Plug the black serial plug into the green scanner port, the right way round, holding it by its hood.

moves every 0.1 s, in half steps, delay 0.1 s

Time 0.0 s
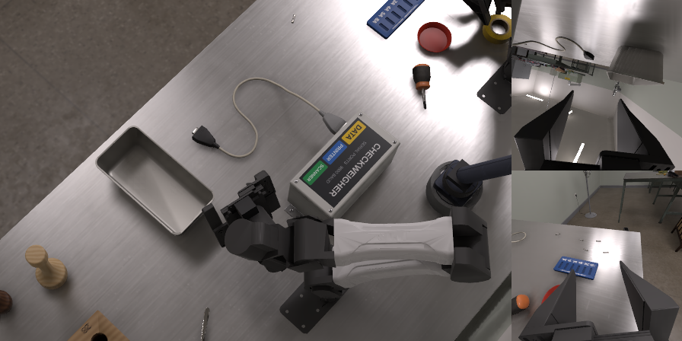C569 R603856498416539538537491592075 L492858376452542577418511443075

hold
L498496508492506502500
L493490520478516505500
L486488541457532510500
L473482563437550517500
L462486578425562527500
L458500586418572532500
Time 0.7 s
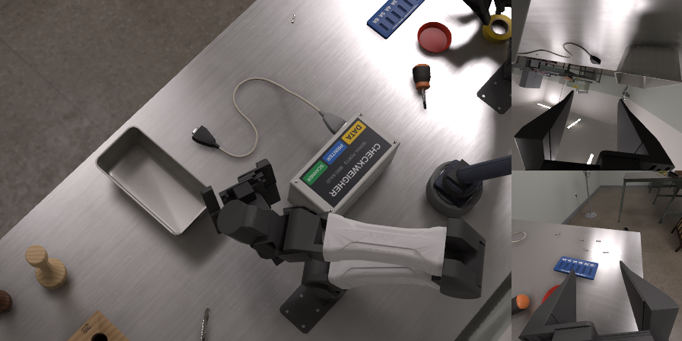C569 R603856498416539538537491592075 L493856387470555578407501464075

L458518582416578534500
L460532576416584534500
L465536570418592536500
L467538565422600536500
L471544557424610535500
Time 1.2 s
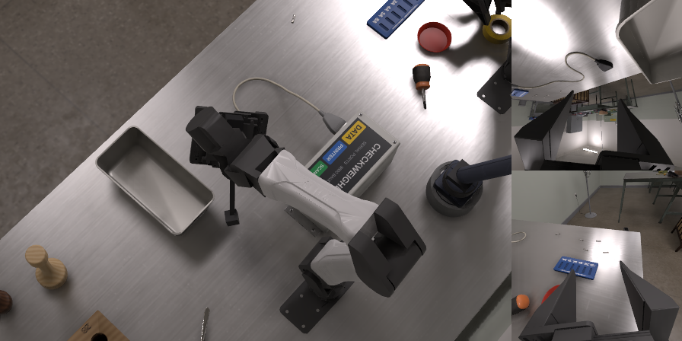C569 R603856498416539538537491592075 L487859405493581558404480516075

L476548547427616531500
L482554535427622527500
L489556522429626523500
L494552510435622519500
L496546498441612515500
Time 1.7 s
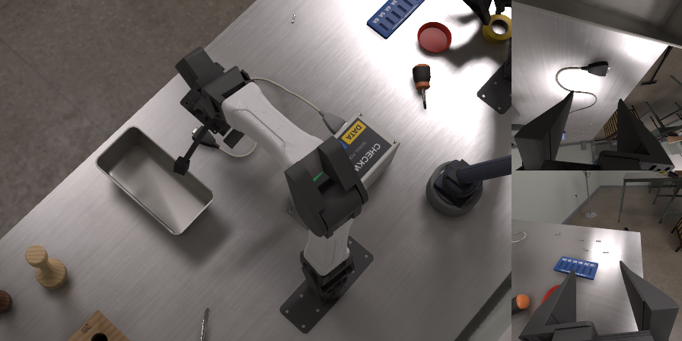C569 R603856498416539538537491592075 L483868416506597524437485576075

L496534492453592512500
L494522490466568508500
L494512492476548505500
hold
hold
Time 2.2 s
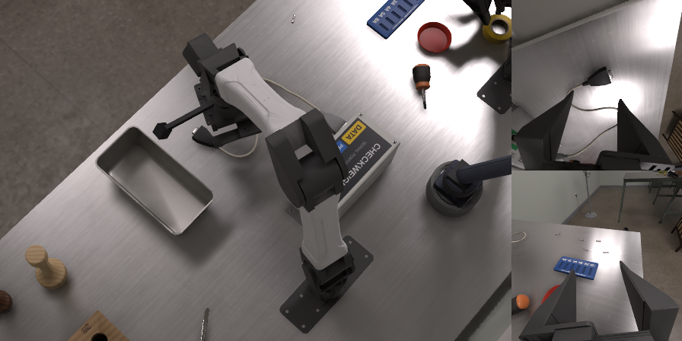C569 R603856498416539538537491592075 L484873415507600503470499595075

hold
hold
hold
L500518500496506504485
L502534496
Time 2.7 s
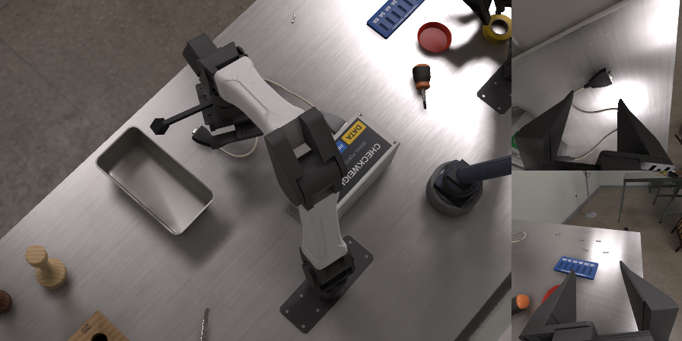C569 R603856498416539538537491592075 L483873414507600501473500596068

L502554494494508504500
L500568490494508504500
L498566492494508504500
L494558500
L492550504
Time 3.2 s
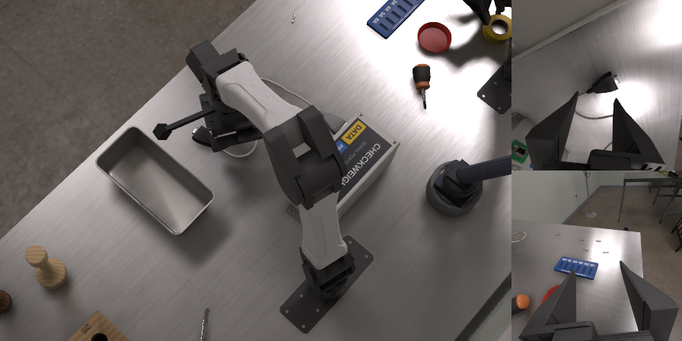C569 R603856498416539538537491592075 L484880413506600499475503597060

L490540502498506504494
L483524483498504502500
L474508463496502502494
L464500454500500504500
L454496452502500506495
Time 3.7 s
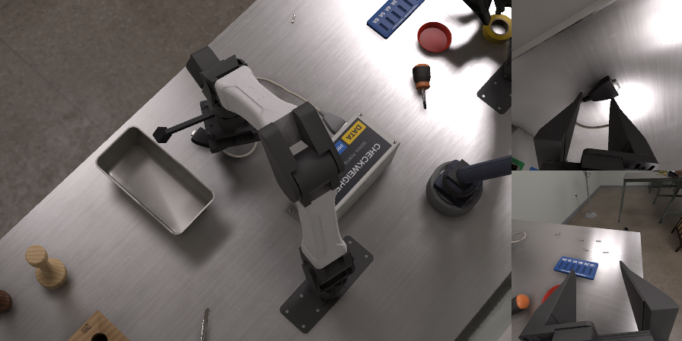C569 R603856498416539538537491592075 L483883412506600499476502597048

L456492454
L460488460
L469490471
L479490481
hold
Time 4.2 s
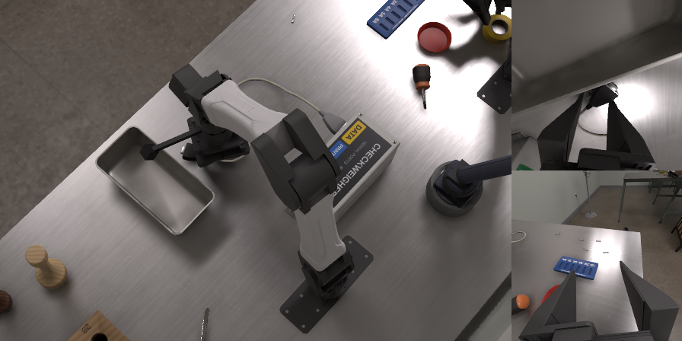C569 R603856498416539538537491592075 L477884404506600499474502597043

hold
hold
L486492501
L480496503502500506500
L470498507502498506500
L462502508502496506500
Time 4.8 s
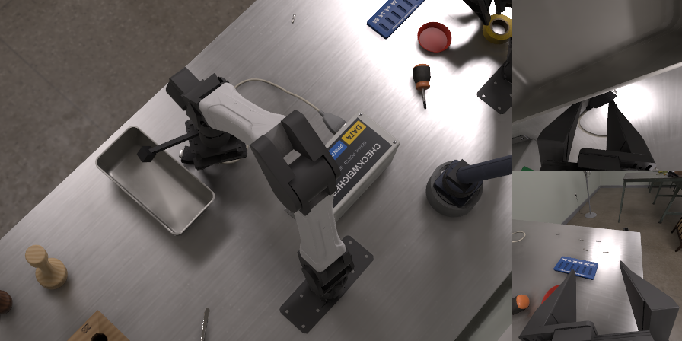C569 R603856498416539538537491592075 L476884404506600499475502597043

L461502510
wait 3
L482502505
hold
hold
L482502505500500504460
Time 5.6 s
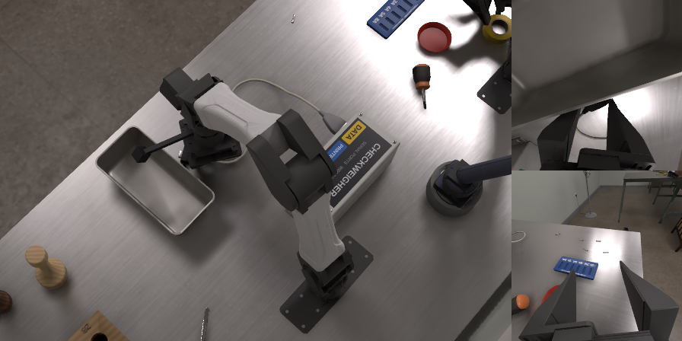C569 R603856498416539538537491592075 L474884404505600500473501596043

L482502505500500504460
L482502505500500504461
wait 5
L492484502498486504500
L500468498496466506500
L508450498494436506500
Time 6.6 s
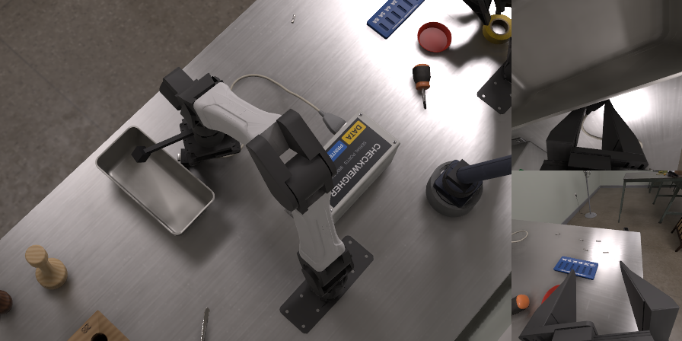C569 R603856498416539538537491592075 L474884405505600500472501596030

L516438497492406508500
L528432499494386508500
L542432496494372508500
L556440491496366508500
L569448485498364508500
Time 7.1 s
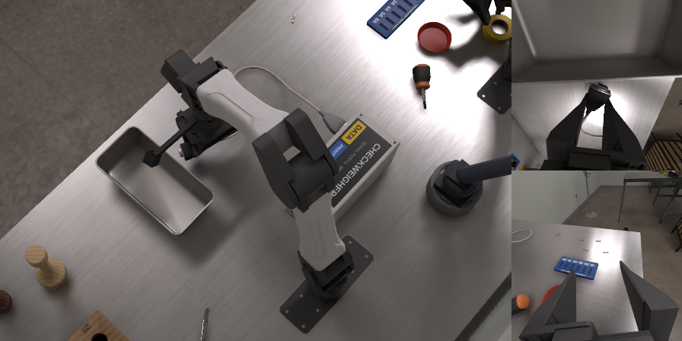C569 R603856498416539538537491592075 L477874406501600501427500569030

L575464487500366508500
L578474494504368510500
L584476498507366512500
L596482498507362512500
L606488495508358510500
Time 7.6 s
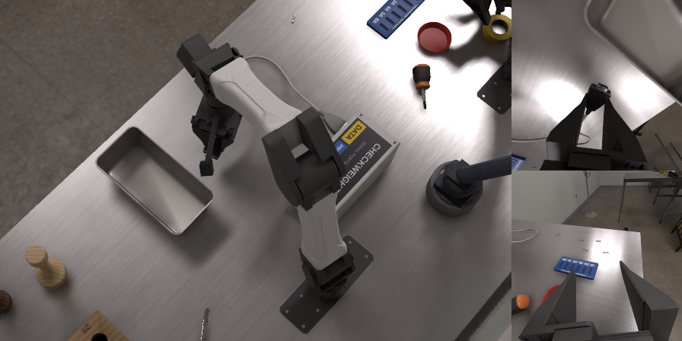C569 R603856498416539538537491592075 L488871405499600500401499515030

L608492497510356510500
L606494493512354511500
L603496487514356511500
L589496482514366511500
L571498483514380511500
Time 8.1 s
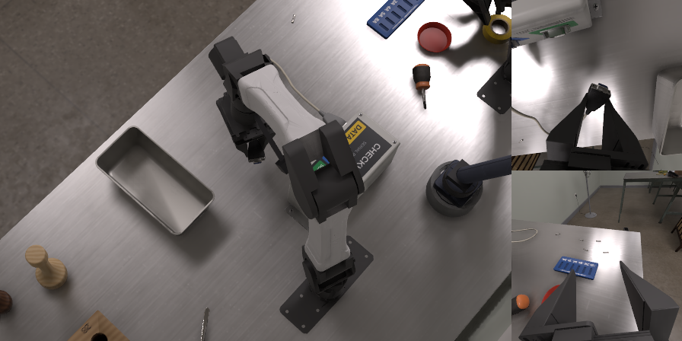C569 R603856498416539538537491592075 L509871401496600500420497440030

L549498488512404509500
L528500495510430508500
L514502503508454506500
L504502506
hold
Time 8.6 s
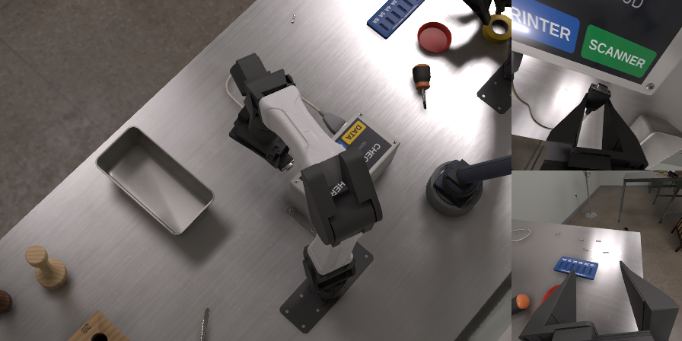C569 R603856498416539538537491592075 L516871399494600501448498414030

hold
hold
L498500502504494506500
hold
hold
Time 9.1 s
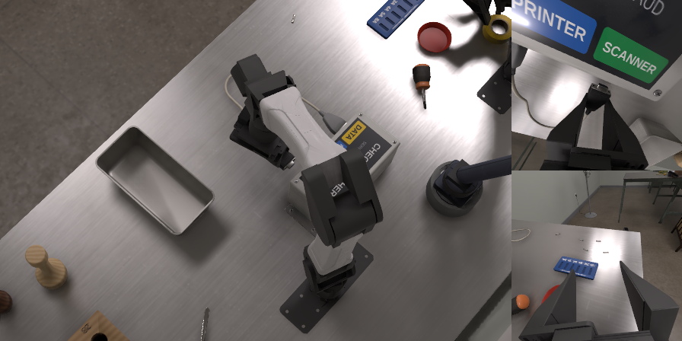C569 R603856498416539538537491592075 L516871400494600502452498412030

L500498492500496504500
L505496484498494504500
L509496474494492504500
L513498469494488502500
L513498469
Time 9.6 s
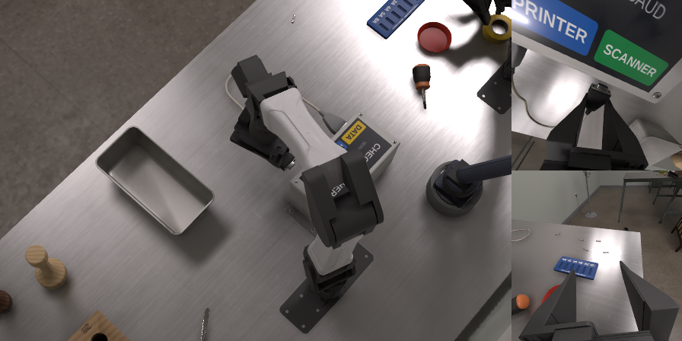C569 R603856498416539538537491592075 L517871398493600501455497411030

hold
hold
hold
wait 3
L508498490498500502500
L510500490500502502500
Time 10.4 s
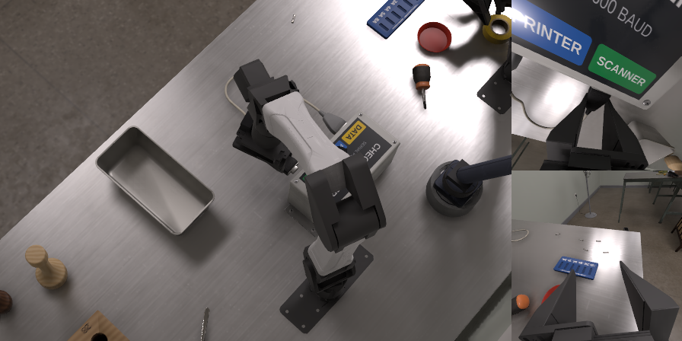C569 R603856498416539538537491592075 L518871397494600500456497410030

L512500491
L515500489500504500500
L511500488
L511500486
L519498473492502496500
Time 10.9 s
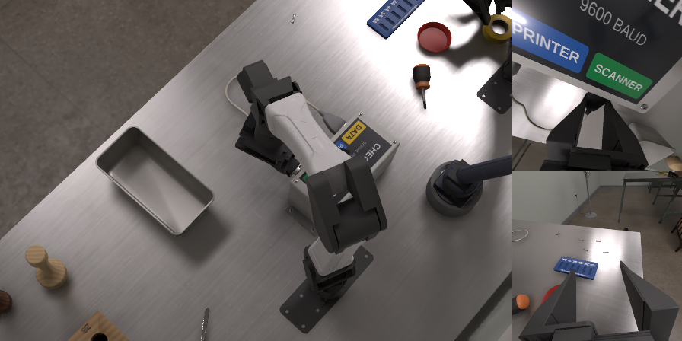C569 R603856498416539538537491592075 L519871396494600499455497411030

L528498459486502491500
L530498457484504489500
L530498457
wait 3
L537496442477504485500
L548494424469504481500
L558490407459506474500
L569486389451506468500
L586478380446504457500
L606468371440502447500
L624458364435498437500
L643448354429496425500
L661436347422494414500
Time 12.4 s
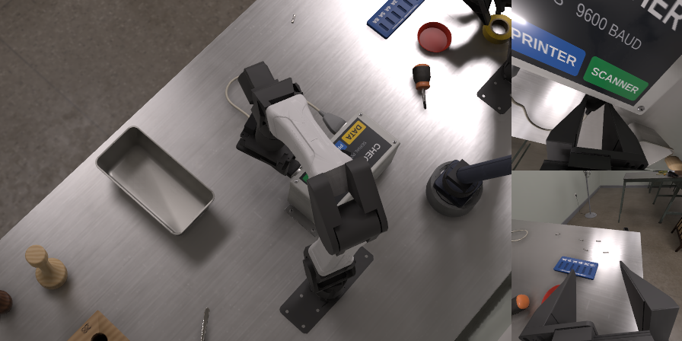C569 R603856498416539538537491592075 L520871394495600498454496411030

L678428336418492406500
L691426317420492408500
L699426301422494414500
L702426297
L699424299
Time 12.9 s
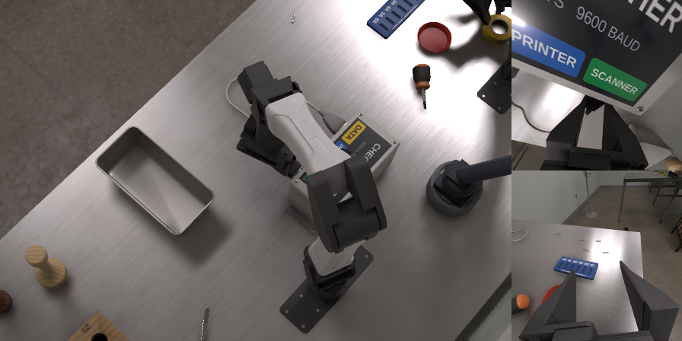C569 R603856498416539538537491592075 L521871393496600497454496411030

L695424305418494412500
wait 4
L655436347429492425500
L613448391447494441500
L571458433464494460500
L529470473481496477500
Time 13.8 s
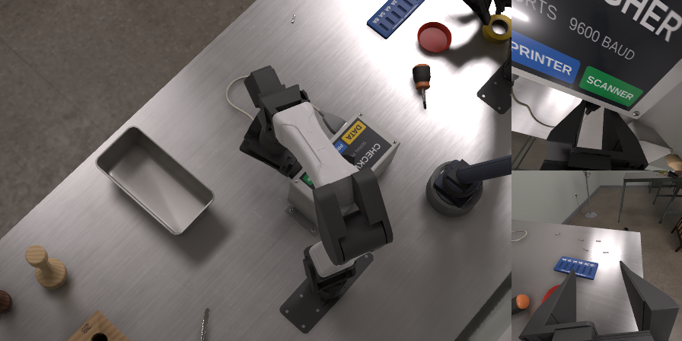C569 R603856498416539538537491592075 L521871394493600501453498412030

L487482517500498496500
L454490552517498513500
L447490560523500517500
L449490560
hold
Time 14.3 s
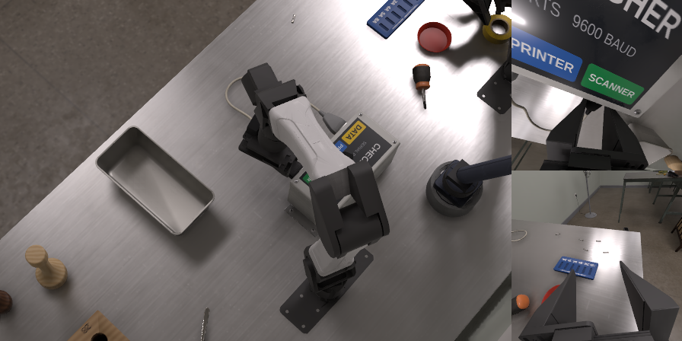C569 R603856498416539538537491592075 L520871395494600500454497411030

hold
L453488556
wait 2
L475492527512500509500
L494496504502500502522
L498496498500500500500
L498496496
hold
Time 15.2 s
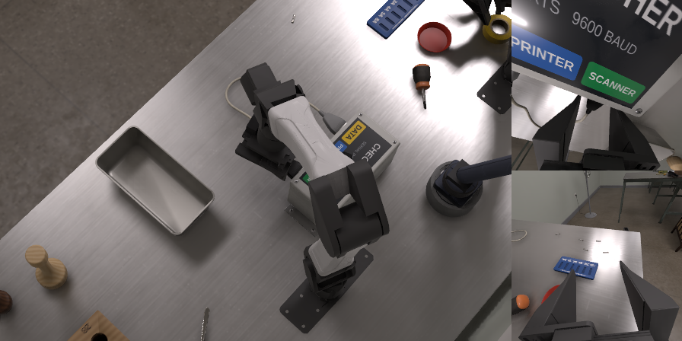C569 R603856498416539538537491592075 L520871395494600500454497411052

L496492498
L484464505506500504500
L469432517514500509500
L449404526525500515500
L432388533539502524500
L427392529547502528500
L429408519547504530500
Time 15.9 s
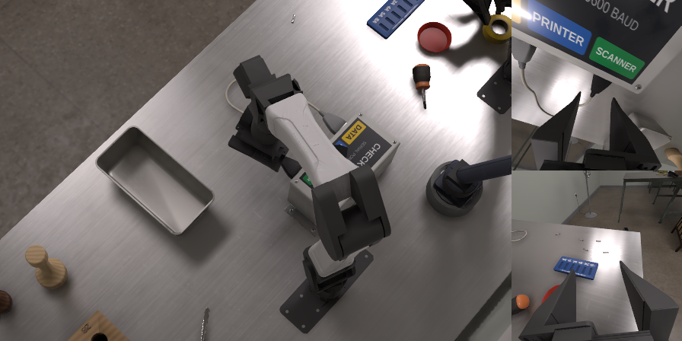C569 R603856498416539538537491592075 L512859399487598514456506411052

L429426519549504532500
L431438527549506532500
L445452527543506528500
hold
L483490515
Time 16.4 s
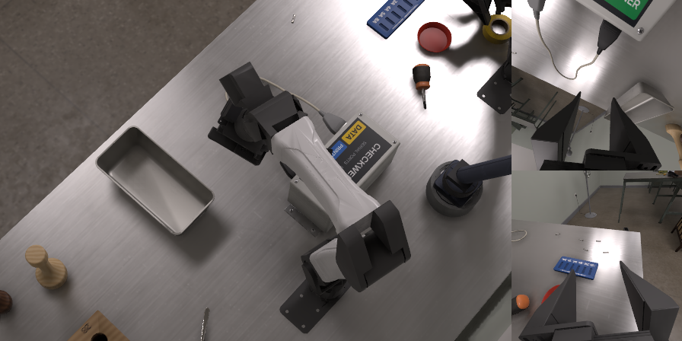C569 R603856498416539538537491592075 L502848401470589536454520413052

hold
hold
hold
hold
hold
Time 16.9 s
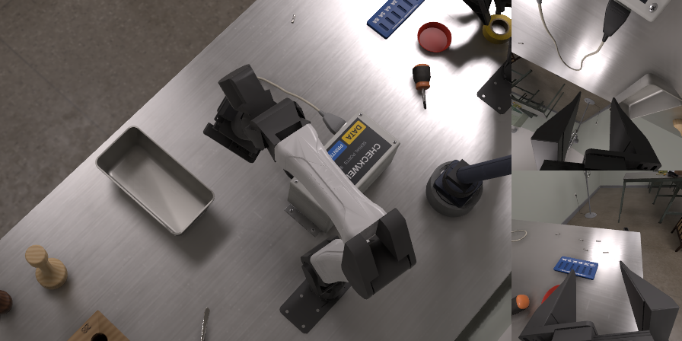C569 R603856498416539538537491592075 L501848402470587538453521414052

hold
hold
hold
hold
hold
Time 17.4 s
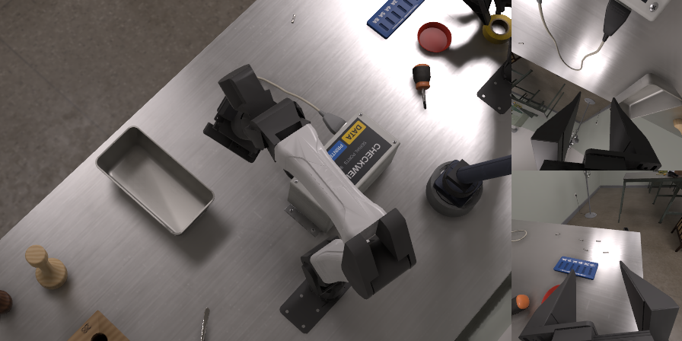C569 R603856498416539538537491592075 L501848402470587538453521415052

hold
hold
hold
hold
hold
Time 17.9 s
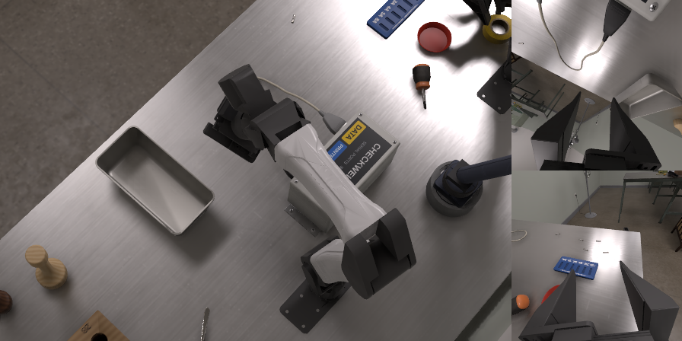C569 R603856498416539538537491592075 L501848402470587538453521415052

done
